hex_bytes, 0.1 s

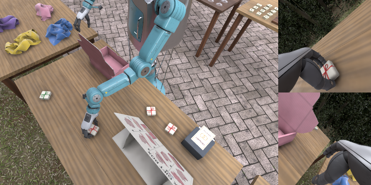R -369 729 1032, -9 99 -11, -64 -14 -76, 72, tips 15 3 124, 21 90 126, 4 91 125. L -222 870 321, 13 99 -6, 43 0 90, 51, tips 15 -12 125, 21 -78 125, 4 -79 125. Base. Camera 1669, 4 83 55, 100 -4 0

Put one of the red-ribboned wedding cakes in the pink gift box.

8008008008008008003ED800800800800800800800800800800800800800800800A3C800800800800800800801810801800800800
